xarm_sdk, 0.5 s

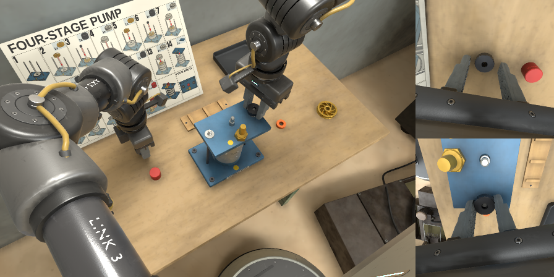R 480 -59 182, 0 0 -100, 97 23 0, 29. L 600 190 30, 0 0 -100, -100 0 0, 44. Camera 200 243 739, 41 -27 -87, -50 -87 3
right.set_servo_cartesian([480.2, -58.7, 182.5, -179.9, -0.1, 103.4])
right.set_gripper_position(223)
left.set_servo_cartesian([599.9, 190.2, 29.9, -179.8, -0.1, -89.8])
left.set_gripper_position(339)

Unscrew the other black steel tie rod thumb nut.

right.set_servo_cartesian([479.7, -58.5, 182.4, -180.2, 0.2, 165.1])
right.set_gripper_position(137)
left.set_servo_cartesian([552.5, 218.8, 126.0, -179.9, -0.1, -89.7])
